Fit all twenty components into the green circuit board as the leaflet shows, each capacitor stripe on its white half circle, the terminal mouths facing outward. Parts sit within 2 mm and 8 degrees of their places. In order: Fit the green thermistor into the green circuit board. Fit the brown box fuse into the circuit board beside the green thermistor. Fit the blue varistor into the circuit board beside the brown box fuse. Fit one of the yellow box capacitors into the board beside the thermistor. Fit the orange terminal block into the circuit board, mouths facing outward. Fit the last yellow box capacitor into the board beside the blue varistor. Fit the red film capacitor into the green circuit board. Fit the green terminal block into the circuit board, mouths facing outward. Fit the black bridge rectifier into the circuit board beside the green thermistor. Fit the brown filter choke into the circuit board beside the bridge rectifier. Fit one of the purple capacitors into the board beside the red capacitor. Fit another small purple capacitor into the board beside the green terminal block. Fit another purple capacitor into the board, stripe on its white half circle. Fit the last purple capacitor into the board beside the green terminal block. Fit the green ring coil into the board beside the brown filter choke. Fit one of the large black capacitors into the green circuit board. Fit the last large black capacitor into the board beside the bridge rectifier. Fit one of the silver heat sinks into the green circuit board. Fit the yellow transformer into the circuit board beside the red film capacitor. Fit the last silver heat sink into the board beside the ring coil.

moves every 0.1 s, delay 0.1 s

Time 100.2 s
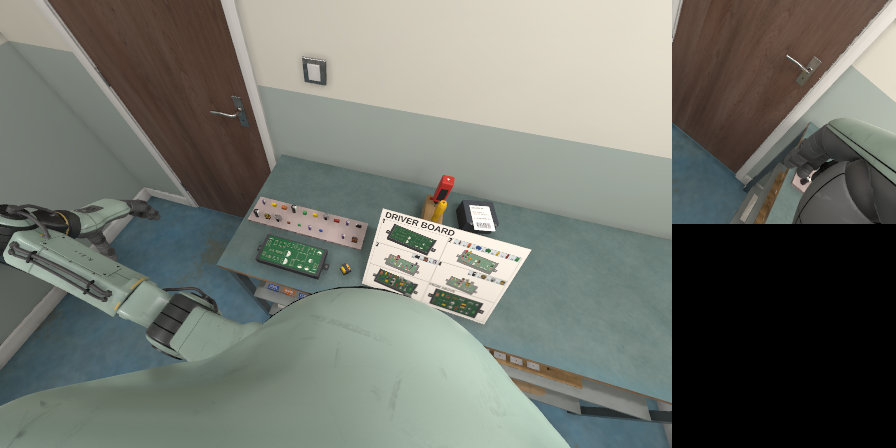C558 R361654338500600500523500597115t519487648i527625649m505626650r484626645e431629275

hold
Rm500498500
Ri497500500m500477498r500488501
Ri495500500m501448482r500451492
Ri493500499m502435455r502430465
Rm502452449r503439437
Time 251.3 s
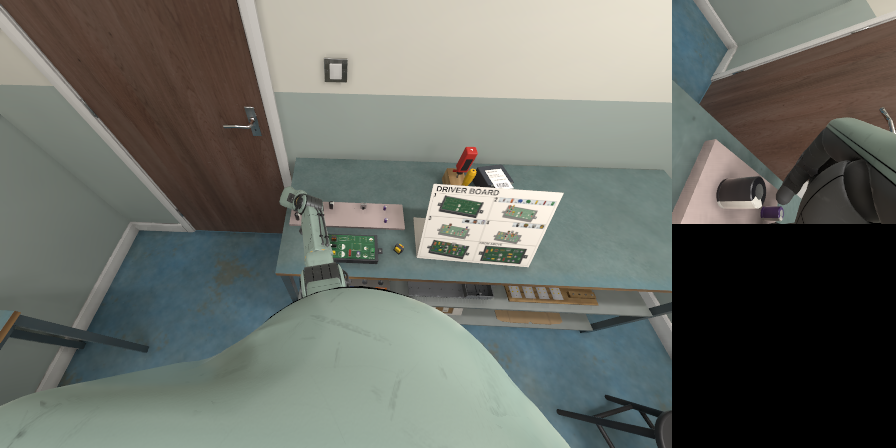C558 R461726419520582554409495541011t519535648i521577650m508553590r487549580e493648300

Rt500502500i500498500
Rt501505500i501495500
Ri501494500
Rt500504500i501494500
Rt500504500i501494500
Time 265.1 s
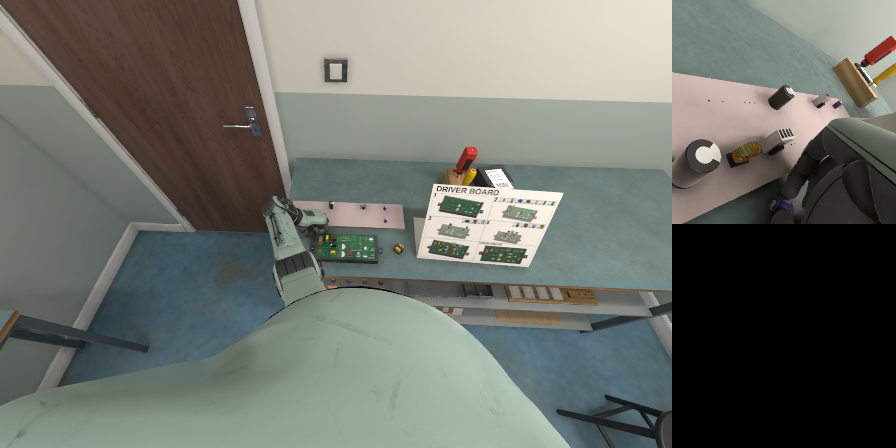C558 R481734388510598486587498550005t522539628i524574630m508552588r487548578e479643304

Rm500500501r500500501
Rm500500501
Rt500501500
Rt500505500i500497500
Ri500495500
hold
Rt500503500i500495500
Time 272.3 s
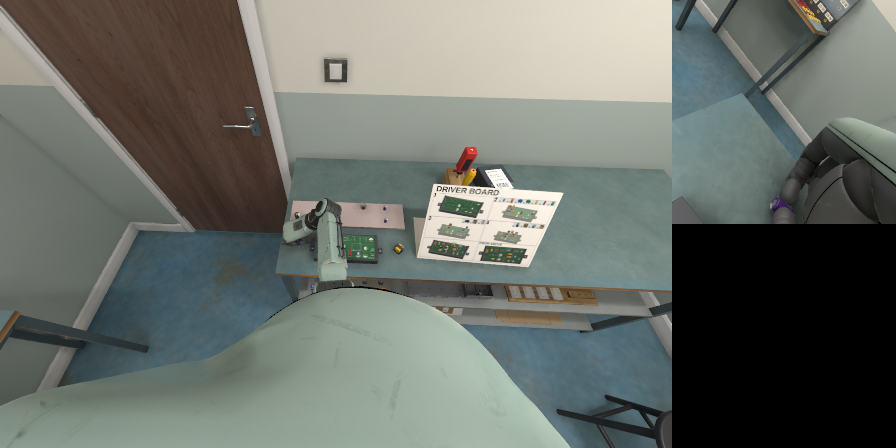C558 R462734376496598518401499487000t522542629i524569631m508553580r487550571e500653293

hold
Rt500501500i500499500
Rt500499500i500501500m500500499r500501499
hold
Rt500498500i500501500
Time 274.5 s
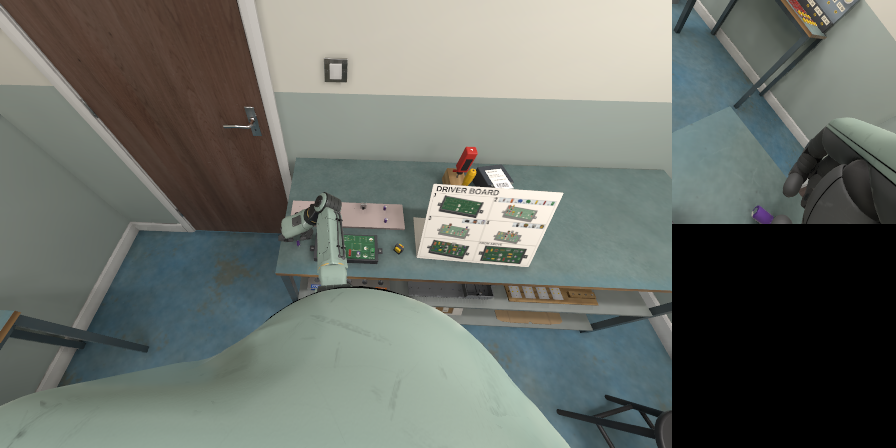C558 R462726376496598518401499487011t522535629i523577631m508552590r487549579e500655290

hold
R500500499499503500500i500501499
R500500499498508500500
R500500499497513500500
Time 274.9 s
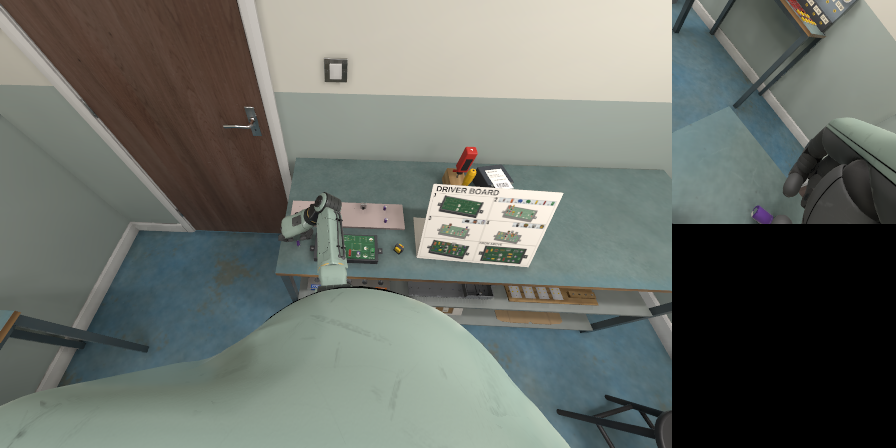C558 R462726376497598517401498489011t522535629i523577631m508552590r487549579e500655290

R500500499496517500500
R500499499496520500500
R500500499495522501500
R500500499495523501500
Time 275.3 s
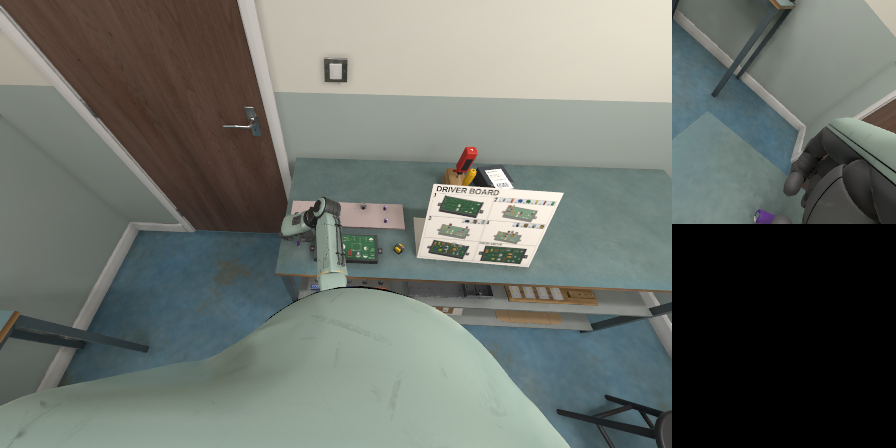C558 R462726375500599512401499514011t522535629i523578630m508552590r487549579e500657284

R501500499496524502500
R501499499496524502500
R501499498496523503500
R501500498496523503500
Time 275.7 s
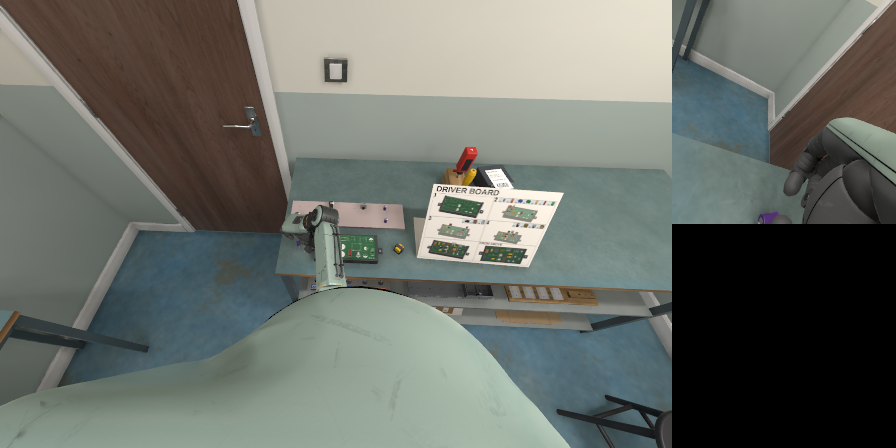C558 R463726374500600503413499549011t522535629i523578630m508552590r487549579e500660277

R501500498496523503500
R501499499497523504500
R501500498497523504500
R501500498497523505500
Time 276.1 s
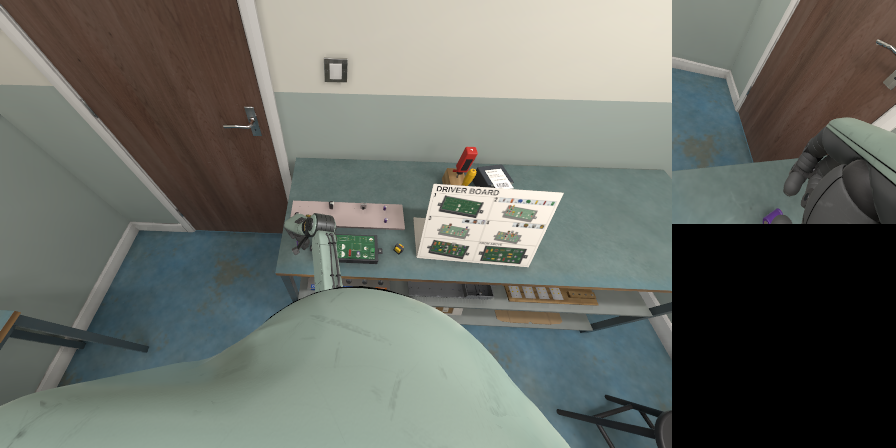C558 R463726373495600498436498577011t522535629i523578630m508552590r487549579e500662270

R501500497498524505500
R502500497498524505500
R502500498498523505500
R501500498499523505500
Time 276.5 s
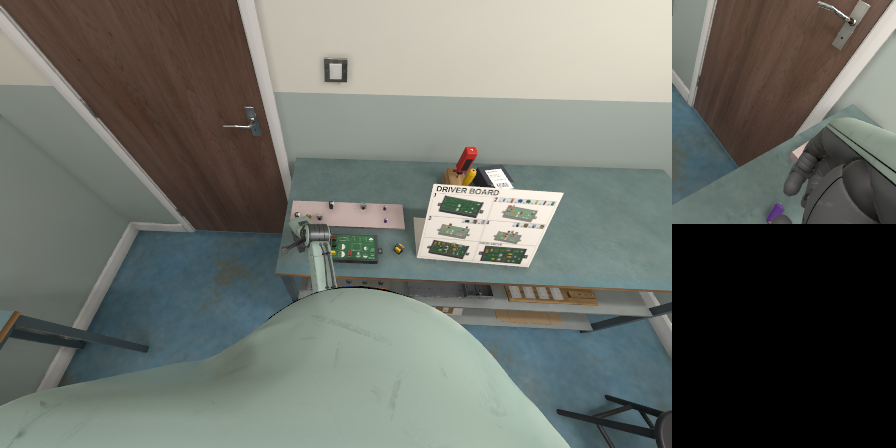C558 R463726372486599497468498595011t522535629i523578630m508552590r487549579e500664262

R501500497500523505500
R501499497500524505500
R501500496500524505500
R501500496501523505500
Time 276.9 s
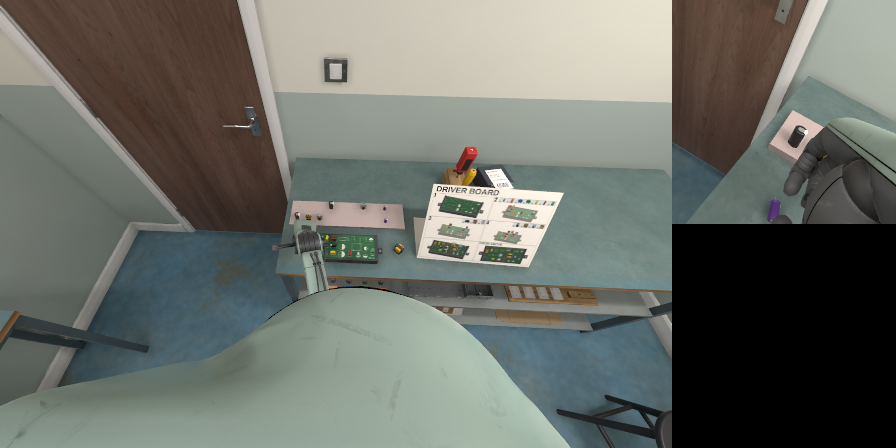C558 R464726371479598501499498600011t522535629i523578630m508552590r487549579e500665256

R501501497502523505500
R501500497502524505500
R501501496502524505500
R500501496503523505500
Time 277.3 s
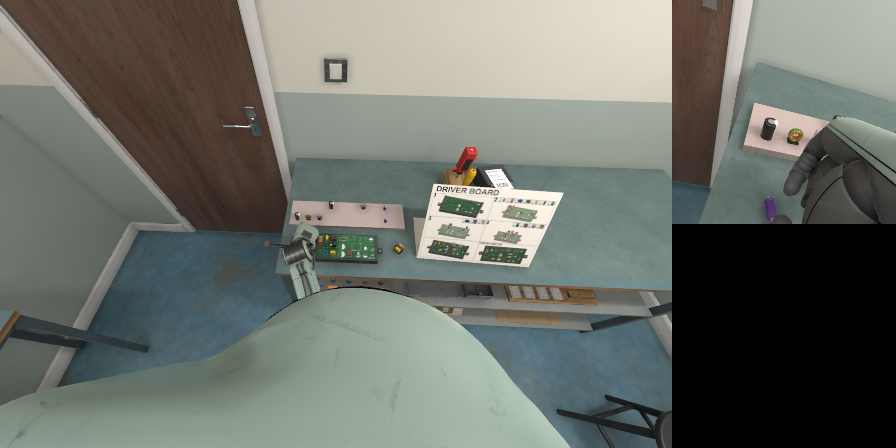C558 R464726371473596512535498594011t522535629i523578630m508552590r487549579e500665252

R500501496503523504500
R500501496503524504500
R499501497504524504500
R499501497504524504500
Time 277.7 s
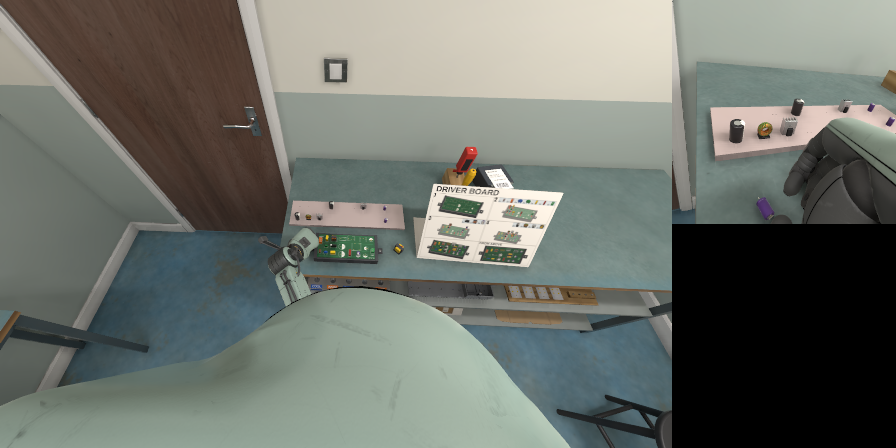C558 R464726369474592528570498572011t522535629i523578630m508552590r487549579e499665252

R499501496504523503500
R499501497504523502500
R499502497504522502500
R498502498504518502500
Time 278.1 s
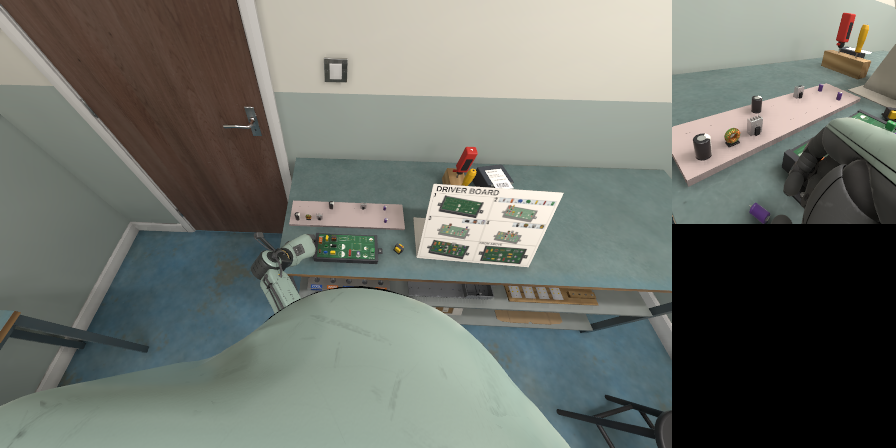C558 R464726368481589541589498546011t522535629i523578630m508552590r487549579e495665256

R499503498503515501500
R499503498501511500500
R500503499501507500500
hold
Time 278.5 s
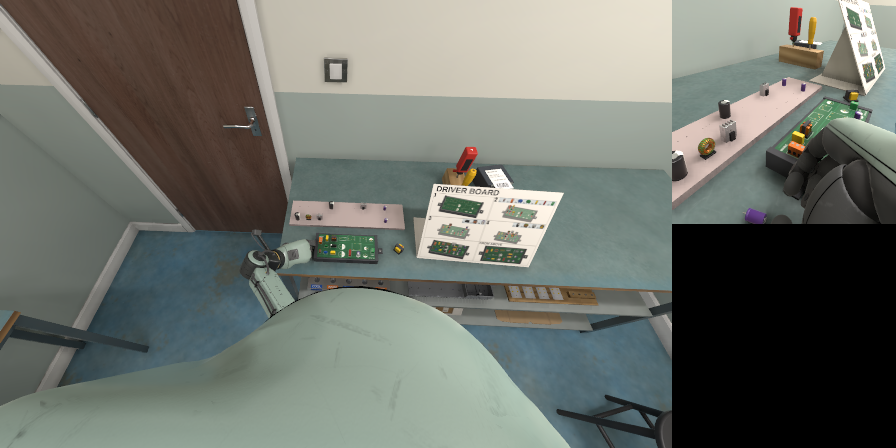C558 R465727367491586551598498521011t522535629i523578630m508552590r487549579e490663261

hold
hold
R498503507499501501500
R496506514499502501500
